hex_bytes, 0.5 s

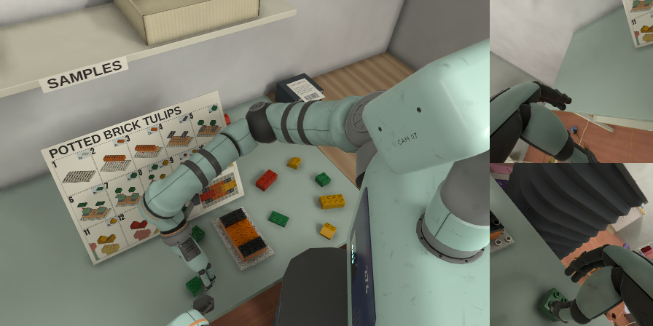R -68 812 384, 1 100 1, 63 0 -78, 39, tips 13 17 104, 20 68 105, 5 68 105. L -138 644 153, 0 100 0, 99 0 -16, 81, tips 13 10 103, 18 -89 104, 3 -90 105. Base. Camera 1630, 3 75 66, 100 -4 0

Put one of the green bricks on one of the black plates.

7757F984F7F17F17DE70D8027E77FF8008008008008008008008057FE800800800000800800800800800800800800800800800800
